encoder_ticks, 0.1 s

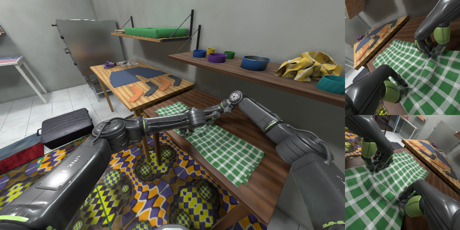R joints 74 33 -65 53 97 -68 -42, 627 -214 766, -7 5 -100, 57 82 0, 8, tips 16 42 123, 21 56 126, 4 74 125, -12 63 121, -28 60 109. L joints 80 -2 -88 75 43 -87 94, 551 -94 766, 1 -9 -100, -97 -26 1, 13, tips 15 -38 124, 21 -53 126, 5 -78 125, -13 -53 122, -28 -55 109. Torso joints 258. Base. Head 0 38. Camera 107 -1 1240, 79 0 -62, 0 -100 0
2884,2427,1310,2648,3156,1269,1570,8,16,42,123,21,56,126,4,74,125,-12,63,121,-28,60,109,2963,2030,1051,2896,2541,1063,3117,13,15,-38,124,21,-53,126,5,-78,125,-13,-53,122,-28,-55,109,258,0,0,2048,2049,2481

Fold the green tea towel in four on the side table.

2881,2427,1308,2645,3154,1269,1569,0,19,68,109,20,38,118,4,67,123,-12,60,120,-28,62,109,2958,2029,1048,2896,2541,1064,3118,0,19,-68,109,19,-31,117,4,-68,123,-13,-59,122,-28,-60,109,258,0,0,2048,2049,2480
